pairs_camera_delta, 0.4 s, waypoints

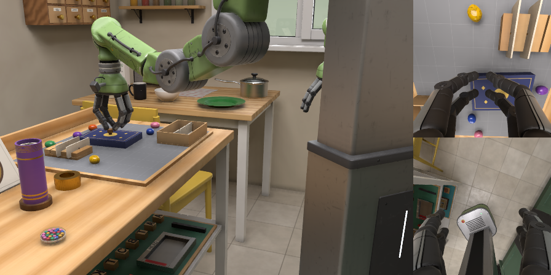R 385 -95 1270, -3 95 31, 100 3 1, 126, tips 18 -74 147, 18 74 147, -18 74 147, -18 -74 147. L -268 -38 1159, 1 96 28, -94 -9 33, 12, tips 18 14 147, 18 -14 146, -18 -14 146, -18 14 147. Base. Camera 377, 0 -96 -29

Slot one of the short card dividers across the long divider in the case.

R: position x=-1 y=+0 z=+0 | L: position x=-117 y=+19 z=-57 rotation rx=+0.2 ry=-0.1 rz=+0.4 grip=-1 index index_x=+0 index_y=+0 index_z=+0 middle middle_x=+0 middle_y=+1 middle_z=+0 ring ring_x=+0 ring_y=+0 ring_z=+0 | base forward=+0 left=+0 turn_left=+0.0
